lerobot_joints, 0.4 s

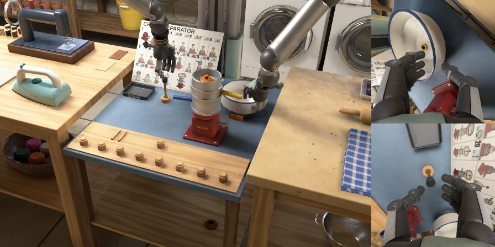R joints 82 25 -126 124 -58 -20 9, 267 -120 145, -14 1 -99, -99 9 14, 35, tips 0 -27 145, 23 26 147, 0 26 146, -23 26 147. L joints 74 52 -124 94 -54 20 -18, 293 284 98, -49 -31 -82, 68 45 -58, 35, tips 0 27 145, 23 -25 147, 0 -25 147, -23 -25 147. Torso joints 865. Base. Camera 1735 573 1010, -76 -31 -58, -37 93 -1
{"right_j1.pos": 81.6, "right_j2.pos": 24.9, "right_j3.pos": -126.3, "right_j4.pos": 124.2, "right_j5.pos": -58.3, "right_j6.pos": -19.9, "right_j7.pos": 8.6, "right_grip.pos": 28, "right_thumb_x.pos": 0.0, "right_thumb_y.pos": -27.3, "right_thumb_z.pos": 144.7, "right_index_x.pos": 23.0, "right_index_y.pos": 25.7, "right_index_z.pos": 146.8, "right_middle_x.pos": 0.0, "right_middle_y.pos": 25.8, "right_middle_z.pos": 146.4, "right_ring_x.pos": -23.0, "right_ring_y.pos": 25.6, "right_ring_z.pos": 146.6, "left_j1.pos": 73.5, "left_j2.pos": 52.2, "left_j3.pos": -124.1, "left_j4.pos": 94.3, "left_j5.pos": -54.1, "left_j6.pos": 20.5, "left_j7.pos": -17.8, "left_grip.pos": 27, "left_thumb_x.pos": 0.0, "left_thumb_y.pos": 26.9, "left_thumb_z.pos": 144.7, "left_index_x.pos": 23.0, "left_index_y.pos": -24.8, "left_index_z.pos": 146.5, "left_middle_x.pos": 0.0, "left_middle_y.pos": -25.3, "left_middle_z.pos": 146.8, "left_ring_x.pos": -23.0, "left_ring_y.pos": -24.7, "left_ring_z.pos": 146.7, "t1.pos": 865.3, "forward.pos": 0.0, "left.pos": 0.0, "turn_left.pos": 0.0}

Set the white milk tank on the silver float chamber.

{"right_j1.pos": 81.6, "right_j2.pos": 24.9, "right_j3.pos": -126.3, "right_j4.pos": 124.2, "right_j5.pos": -58.3, "right_j6.pos": -20.0, "right_j7.pos": 8.6, "right_grip.pos": 29, "right_thumb_x.pos": 0.0, "right_thumb_y.pos": -27.7, "right_thumb_z.pos": 144.8, "right_index_x.pos": 23.0, "right_index_y.pos": 26.1, "right_index_z.pos": 146.9, "right_middle_x.pos": 0.0, "right_middle_y.pos": 26.2, "right_middle_z.pos": 146.5, "right_ring_x.pos": -23.0, "right_ring_y.pos": 26.0, "right_ring_z.pos": 146.7, "left_j1.pos": 69.3, "left_j2.pos": 49.0, "left_j3.pos": -124.1, "left_j4.pos": 88.6, "left_j5.pos": -51.3, "left_j6.pos": 20.9, "left_j7.pos": -19.5, "left_grip.pos": 27, "left_thumb_x.pos": 0.0, "left_thumb_y.pos": 26.6, "left_thumb_z.pos": 144.7, "left_index_x.pos": 23.0, "left_index_y.pos": -24.3, "left_index_z.pos": 147.0, "left_middle_x.pos": 0.0, "left_middle_y.pos": -25.9, "left_middle_z.pos": 146.9, "left_ring_x.pos": -23.0, "left_ring_y.pos": -24.3, "left_ring_z.pos": 147.1, "t1.pos": 865.4, "forward.pos": 0.1, "left.pos": 0.1, "turn_left.pos": 0.0}
